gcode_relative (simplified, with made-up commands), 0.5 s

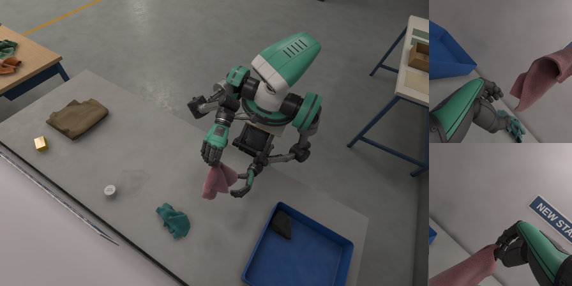R 628 -29 470, 46 8 -88, 87 17 47, 0, tips 16 42 123, 21 57 126, 4 55 125, -13 50 122, -27 51 109. L 549 33 178, 69 -72 -6, -73 -68 -9, 46, tips 15 -17 124, 21 -77 125, 4 -78 125, -12 -78 122, -27 -80 109. Base. Camera 987 130 1161, -52 -24 -82, -49 87 5

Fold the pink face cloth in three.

T2 G91 G1 X14.7 Y-24.5 Z-11.3 A-4.8 B0.9 C3.3 S43.5
T2 M100 (thumb) 0.1 -2.1 0.0
T2 M100 (middle) 0.0 1.6 0.0
T2 M100 (ring) 0.0 2.2 0.1
T2 M100 (little) 0.0 1.9 0.0
